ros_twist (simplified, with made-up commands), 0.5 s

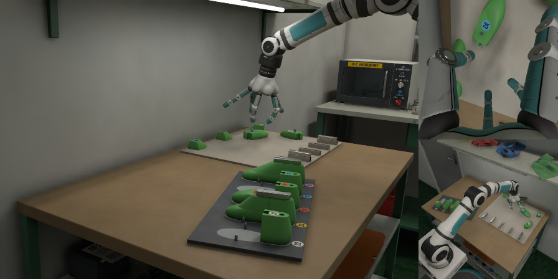R 813 -73 116, 22 -6 -97, -73 65 -20, 87, tips 0 -52 147, 111 -36 131, 30 42 147, -30 41 147, -113 -37 129. Base. Camera 135 1314 385, 52 -82 -23, -84 -54 3

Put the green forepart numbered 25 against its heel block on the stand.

twist: {linear: {x: 0.078, y: -0.136, z: -0.064}, angular: {x: -0.13, y: 0.01, z: 0.48}}
gripper: {position: 0.087}
thumb: {thumb_x: 0.000, thumb_y: 0.000, thumb_z: 0.000}
index: {index_x: 0.000, index_y: 0.000, index_z: 0.000}
middle: {middle_x: 0.000, middle_y: 0.000, middle_z: 0.000}
ring: {ring_x: 0.000, ring_y: 0.000, ring_z: 0.000}
little: {little_x: 0.000, little_y: 0.000, little_z: 0.000}
cmd_vel: {linear: {x: 0.000, y: 0.000}, angular: {z: 0.000}}
